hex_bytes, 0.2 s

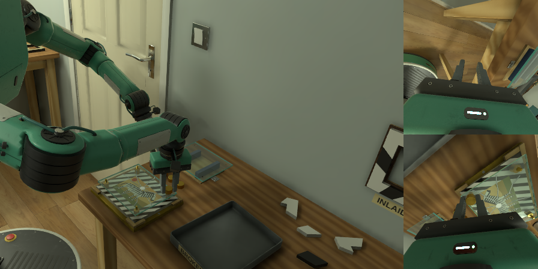R -34 668 836, 0 100 1, -93 0 -36, 24. L -104 755 1164, 41 86 -30, 69 -51 -51, 30. Base. Camera 1529, 5 49 87, 100 -10 0

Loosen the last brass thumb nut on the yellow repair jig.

8007FF8007EB805258FFF800800800800800800BA7800800800
